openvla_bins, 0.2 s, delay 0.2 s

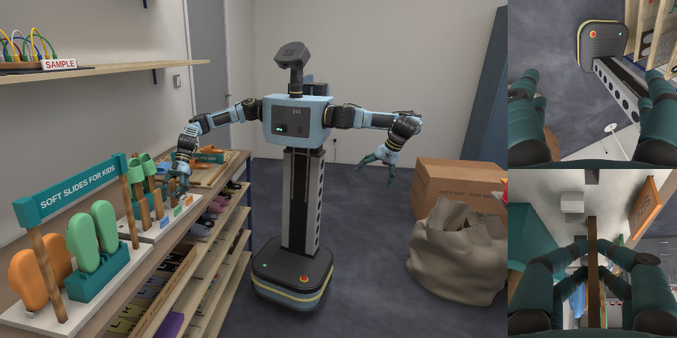R -316 100 1177, -18 95 -27, 95 9 -29, 3, tips 18 -9 129, 19 10 130, -19 10 131, -19 -9 131. L 470 21 1170, -24 75 61, -85 -47 24, 112, tips 19 66 131, 19 -66 131, -19 -66 131, -19 66 131. Base. Camera 594, -2 -93 -37

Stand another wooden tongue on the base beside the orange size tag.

128 128 128 128 128 128 7 128 117 133 128 147 138 128 149 139 128 108 139 128 128 128 128 128 128 255 128 128 128 128 128 128 128 128 128 128 128 128 128 128 128
